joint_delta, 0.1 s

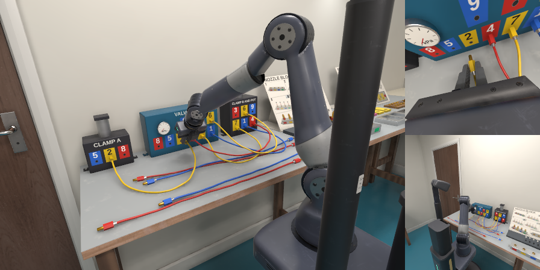R joints -26 23 94 -39 29 57, 569 177 74, 67 -1 -74, -2 -100 -1, 14. Torso joints 343. Base. Camera -254 509 398, 85 -42 -33, -47 -88 -7

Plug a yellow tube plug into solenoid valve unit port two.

R520536485499467484486 B500500500
